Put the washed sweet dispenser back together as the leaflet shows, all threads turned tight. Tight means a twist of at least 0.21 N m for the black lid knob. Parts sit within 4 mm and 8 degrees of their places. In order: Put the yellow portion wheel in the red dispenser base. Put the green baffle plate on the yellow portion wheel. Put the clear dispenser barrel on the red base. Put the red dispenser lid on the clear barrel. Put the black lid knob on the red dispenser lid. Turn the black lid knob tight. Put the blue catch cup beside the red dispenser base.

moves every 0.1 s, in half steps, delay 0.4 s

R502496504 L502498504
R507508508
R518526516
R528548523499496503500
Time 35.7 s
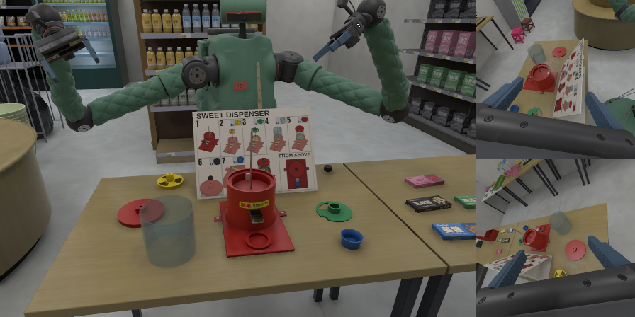C524 R389532467558559443419537456110e327597570 L567526505426557465483534593110e670590577

R539566531498492508500
R545578537497488511500
R548580538497484511500
R548584538498482513500
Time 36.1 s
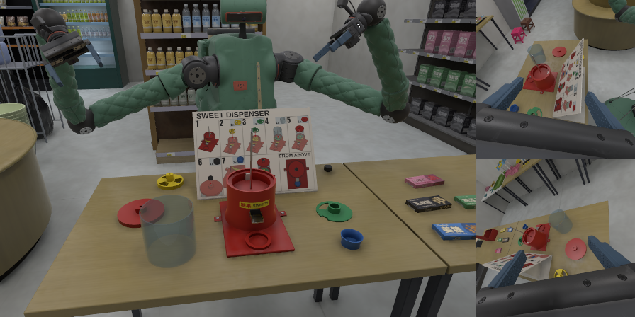C524 R392538469558559444419537455110e329603572 L567526505426558465483534593110e670590577

R548584538496484514500
R549584540495484512500e516548539
R548584538495484512500
R548584538495484512500
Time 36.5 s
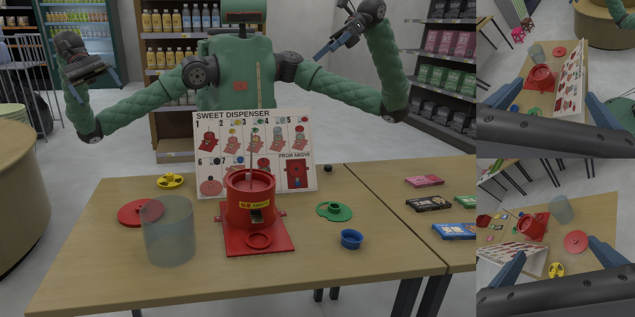C524 R401554476558562448421530447110e332614577 L567526505426558465483534593110e670590576

R548582538495484512462
R548584538495484512500
R547582536493484513500
R546582534493484513500
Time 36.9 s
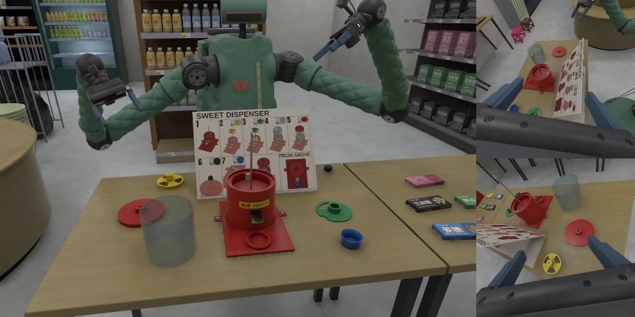C524 R411573483558566452425520436110e337626585 L567526505426558465483534593110e670590576

R546586534495484512500
R544584531494486510500
R544580526493486508500
R539574522495490507500
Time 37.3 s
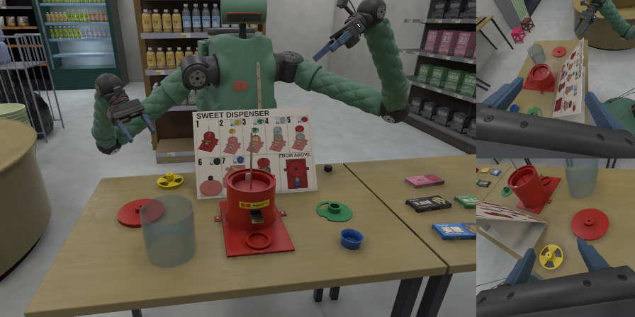C524 R423595492557569456433509426072e343638598 L567526505426558465483534593110e670590576

R533566514497494506500
R524552507
R518538499
R511520499
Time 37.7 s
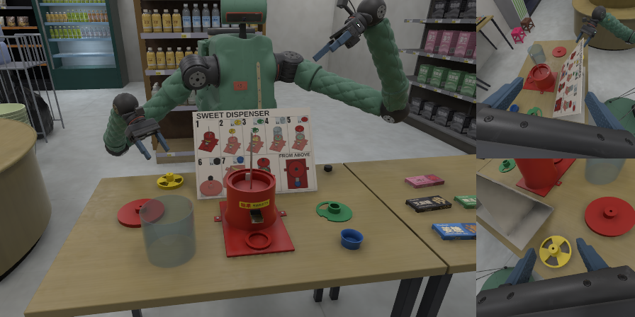C524 R432614497557571459440501420072e347645609 L567526505426558465483534593110e670590576

R504506500
hold
hold
hold
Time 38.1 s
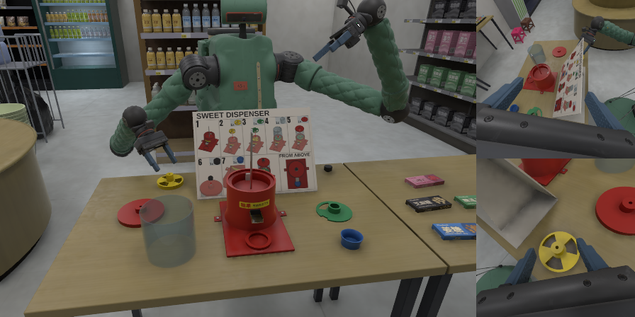C524 R436622497556572459441500419072e349647612 L567526505426558465483534593110e670590576

hold
hold
R500492504
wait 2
R503500501
R510510497
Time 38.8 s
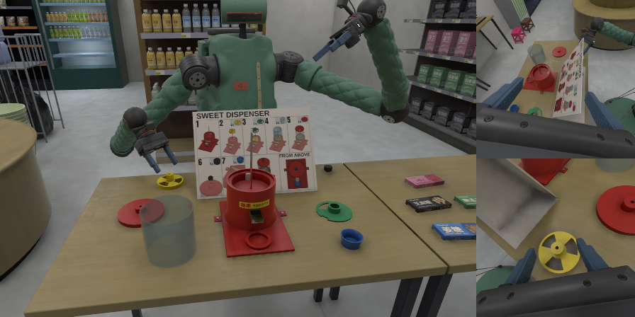C524 R436623497556572459441500419072e349648613 L567526505426558465483534593110e670590576

R516520491500500500470
R515530490
R511536494
R506530499499498498500
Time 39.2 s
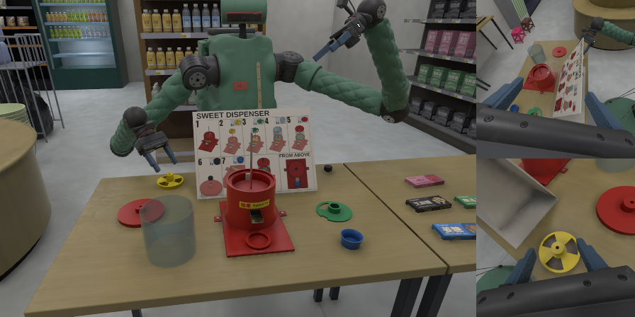C524 R436623498556572459441500419072e349648613 L567526505426558465483534593110e670590576

R501520502
R501510502500500500500
R501502502
hold
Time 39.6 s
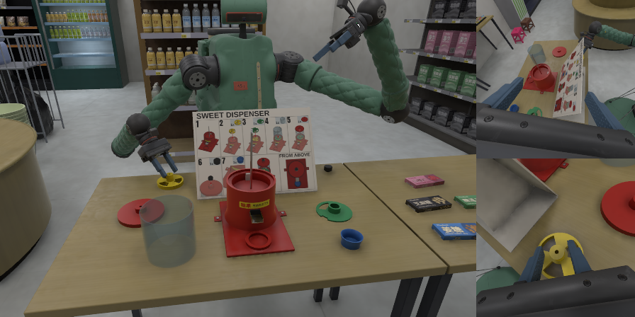C524 R439631495556572459442500419042e352650614 L567526505426558465483534593110e670590576

R501496502500500500475
hold
hold
hold
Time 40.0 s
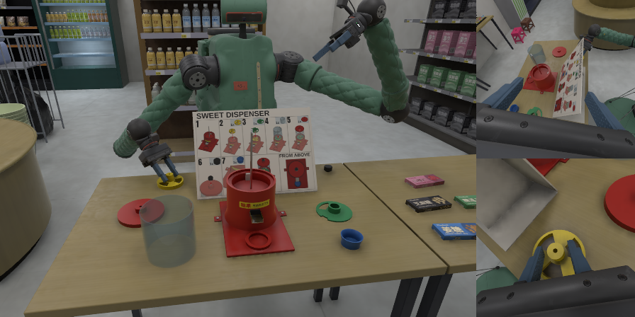C524 R439633495557572460442500419042e352650615 L567526505426558465483534593110e670590576

hold
hold
hold
R499496503500500500490
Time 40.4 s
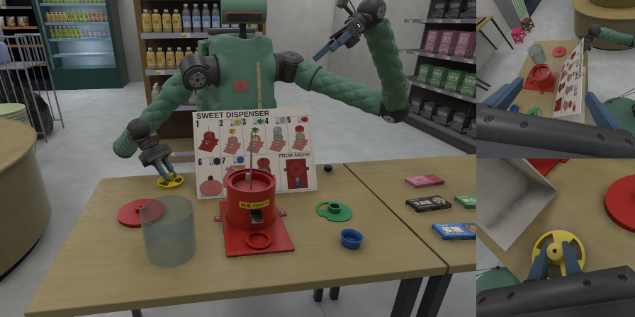C524 R439633495557572460442500419024e352650615 L567526505426558465483534593110e670590576

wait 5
R501474502
R503446501498502501500
R504420498498506501500
R506404494500510500500
R510394485500518500500
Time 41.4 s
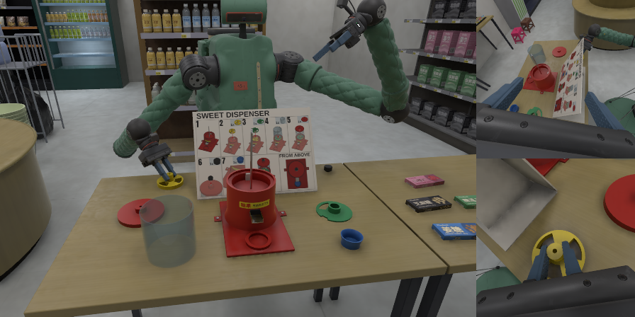C524 R439633495557572460442501419024e352650615 L567526505426558465483534593110e670590576

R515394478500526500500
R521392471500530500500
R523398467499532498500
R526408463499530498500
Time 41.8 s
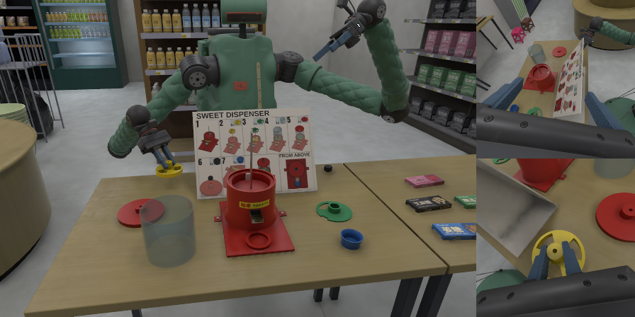C524 R440615494554572456437500422024e347644599 L567526505426558465483534593110e670590576

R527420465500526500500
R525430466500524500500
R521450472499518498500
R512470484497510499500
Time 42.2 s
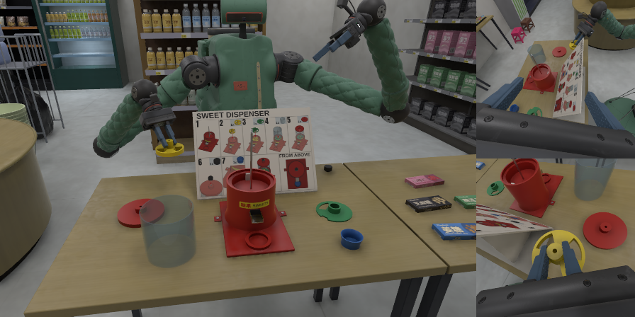C524 R444593487543572445421500439023e342628574 L567526505426558465483534593110e670590576

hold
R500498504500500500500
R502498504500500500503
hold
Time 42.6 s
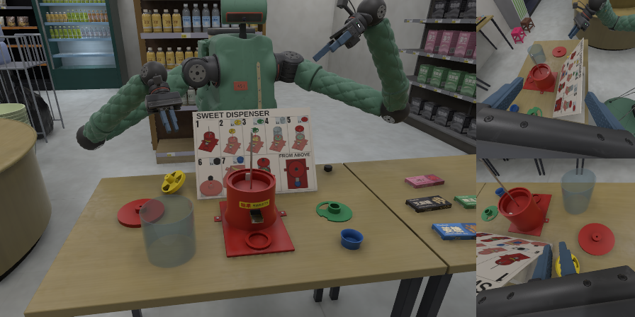C524 R449580479533572439412500452014e339612559 L567526505426558465483534593110e670590576

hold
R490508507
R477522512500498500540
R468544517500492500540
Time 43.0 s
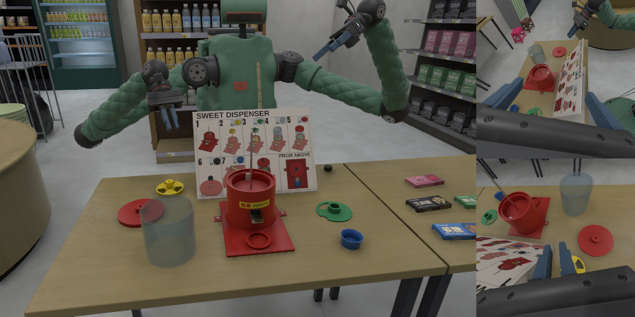C524 R449580479533572439412500453014e339612559 L567526505426558465483534593110e670590576

R464564517500488500534
R468578517500486500500
R476588515499484503500
R485590510499484503500
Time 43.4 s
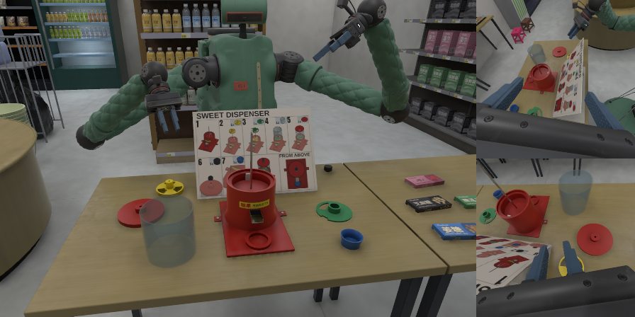C524 R447583480533572439412500452037e339617563 L567526505426557465483534593110e670590576

R492588507500484500500
R497578506500488500500
R498564505500492500500
R500548504
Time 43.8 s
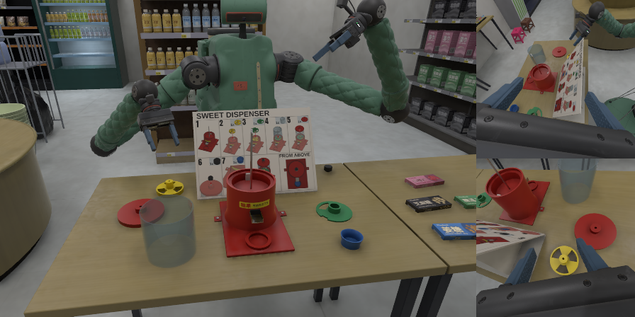C524 R440600483540572443418500443071e343634583 L567526505426557465483534593110e670590576

R501534502
R501520502
hold
hold
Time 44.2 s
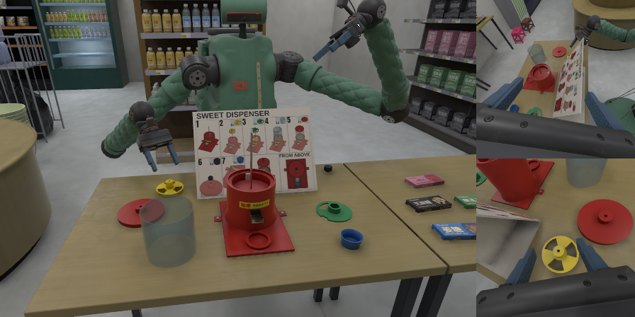C524 R439618484545572447424500435071e346643598 L567526505426557465483534593110e670590576

hold
hold
R509508495500498500500
R514520488500498500470
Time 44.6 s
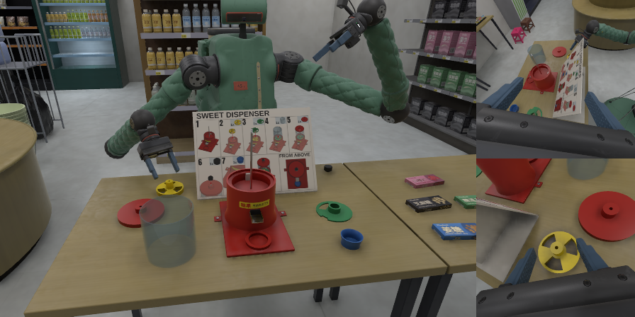C524 R438623484545572447424500435071e347645601 L567526505426558465483534593110e670590576

R512530489
R508532493
R506528499
R503520501
R501510502
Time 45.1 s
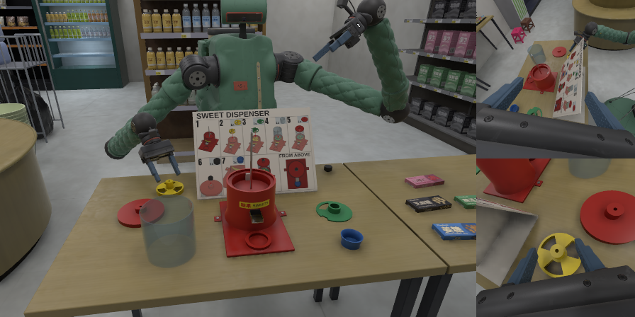C524 R440626482546572448424500435055e348645600 L567526505426558465483534593110e670590576

hold
hold
R502496504501500502475
hold
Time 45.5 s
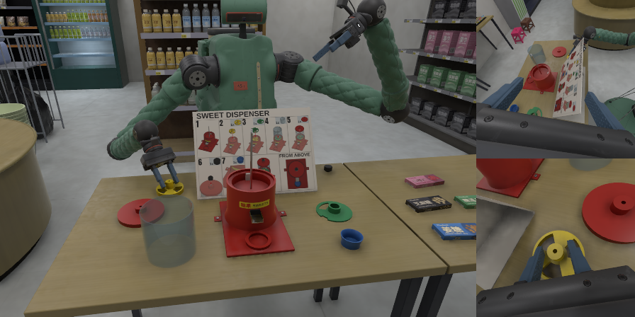C524 R441633481546572448424500435041e350647602 L567526505426558465483534593110e670590576

R501496502
hold
hold
hold
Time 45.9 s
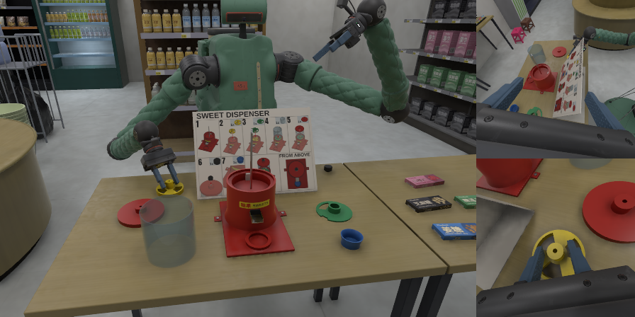C524 R441633482545572448424500435036e350647602 L567526505426558465483534593110e670590576

hold
R501496502498500501490
hold
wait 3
R499474503
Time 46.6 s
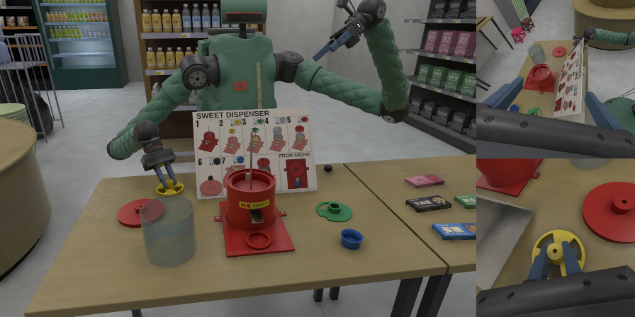C524 R441633481545572448424499435024e349647602 L567526505426558465483534593110e670590576

R501448502
R503424501500506500500
R503408496500514500500
R506398490500524500500
R508394485500532500500
R510402481500532500500
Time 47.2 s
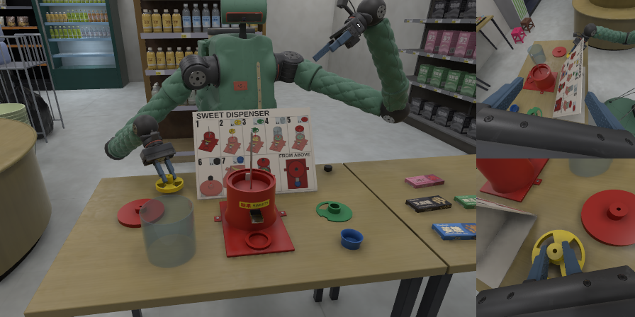C524 R441626481545572447424499435024e348645599 L567526505426558465483534593110e670590576

R514410479500530500500
R516420475499528498500e488422397
R516436475499524498500e471398418
R514444476500520500500e464382429
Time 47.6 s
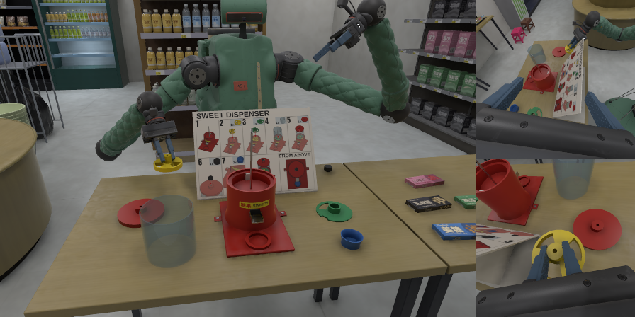C524 R442604478533573440413500451024e346638581 L567526505426558465483534593110e670590576

R513444477500520500500e473384433
R513452477500518500500e501428436
R514458476500516500500
R516462475500516500500
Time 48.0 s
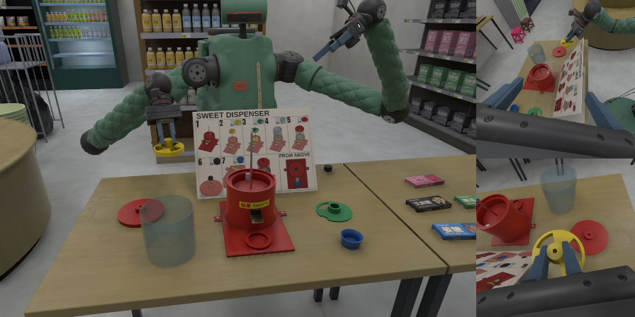C524 R446588472519573434404500472024e340613557 L567526505426558465483534593110e670590576

R518460474498516501500
R522456474498518501500
R529456473499520498500
R535456472499520498500
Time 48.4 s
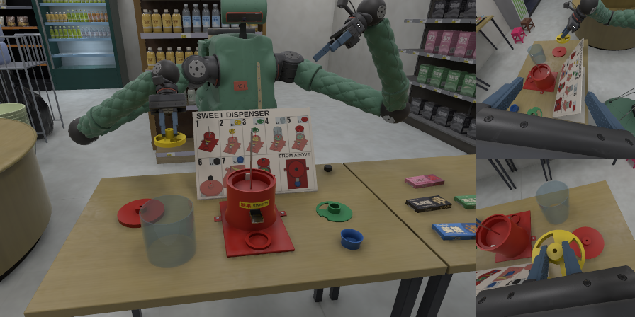C524 R449579466510573432401500485024e343603543 L567526505426558465483534593110e670590576

R535460476500520500500
R534466486500516500500e565492435
R535472493498514501500e540466449
R536474494498514501500e517434456
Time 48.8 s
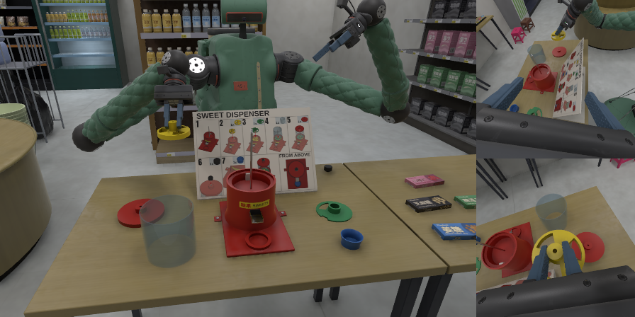C524 R455570459500573431400500500024e357604526 L567526505426558465483534593110e670590576

R536474494500514500500e504412461
R538478498502514499500e502408465
R538482502501514497500e506414469
R539484504499512498500e514416472
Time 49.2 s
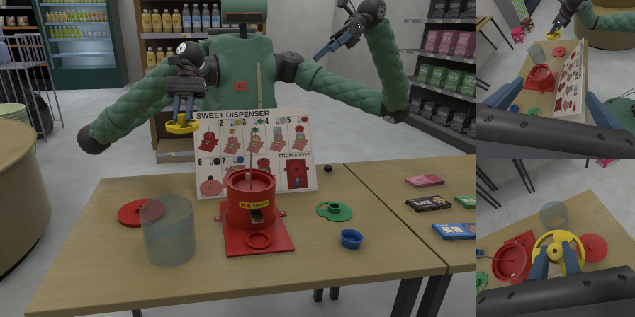C524 R461565456493572431401500510024e366600516 L567526505426558465483534593110e670590576

R537484505500512500500e517414473
R535484506500512500500e518418474
R539486509500512500500e529418473
R545486512502514499500e536414469
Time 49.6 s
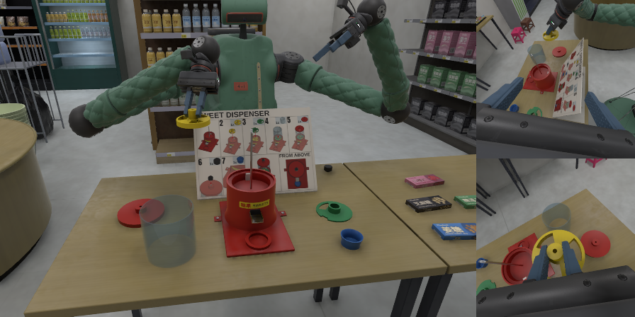C524 R469561455485572433402500522024e366580509 L567526505426558465483534593110e670590576

R551488514502514499500e541410471 Le499504503
R549490515500514500500e545418473
R551490518499512498500e550428475
R557490521499508498500e556434474
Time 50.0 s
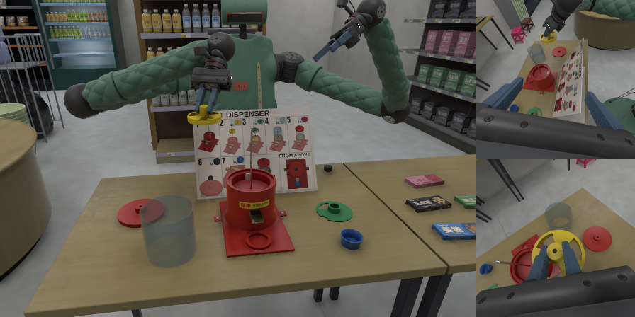C524 R477559456478572434405500531024e370561504 L567526505426558465483534593110e670590576

R551494518500504500500e552444479
R538496516e538456486
R519496510e521476493
R506496506e512494496
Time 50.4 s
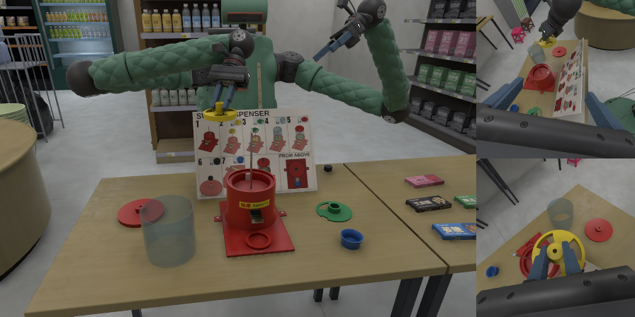C524 R489557459472572437409500540024e379542499 L567526505426557465483534593110e670590576

hold
hold
R513496482e515486494
R527496462e530464493
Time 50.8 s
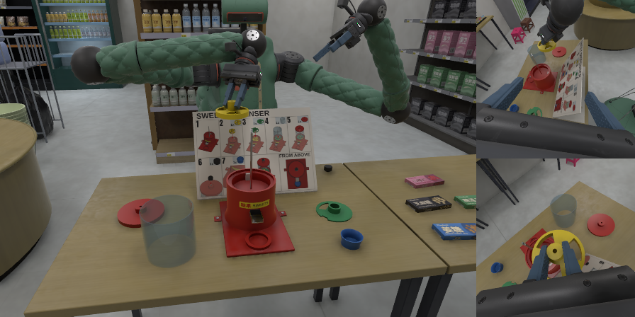C524 R495557462471572437409500542024e386531496 L568526505426557465483534593110e670590576

R542494448e544442492
R547496440e554426496
R542498443e552426499
R533502452e545458494
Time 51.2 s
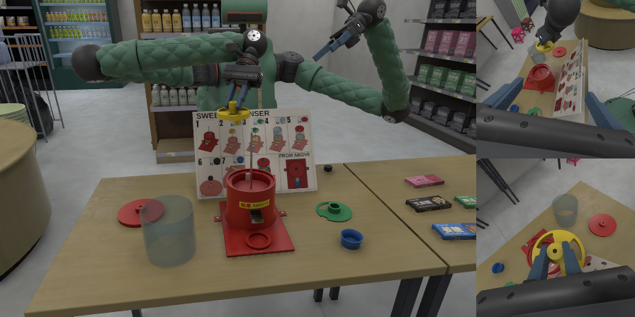C524 R497557459471573437409500542024e387529496 L567526505426558465483534593110e670590576

R523508467e535490488
R510514485e523510488
R504510495
hold
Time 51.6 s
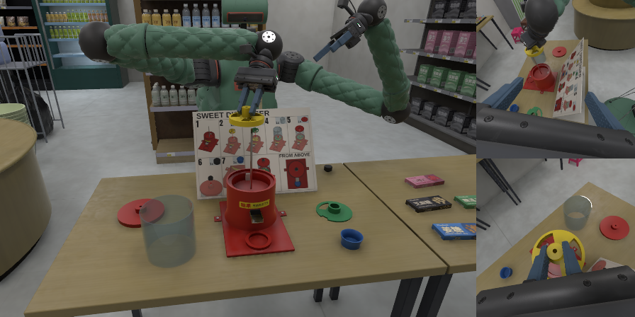C524 R507558446471573438409499542024e396514496 L568526505426557465483534593110e670590576

R499496503
hold
hold
R499502503
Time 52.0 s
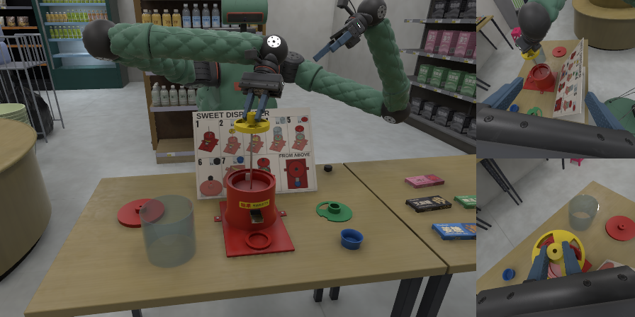C524 R509560442471573437409500541024e400513495 L568526505426557465483534593110e670590576

R497508504
R497510504500502500500
R499510503
R501508502
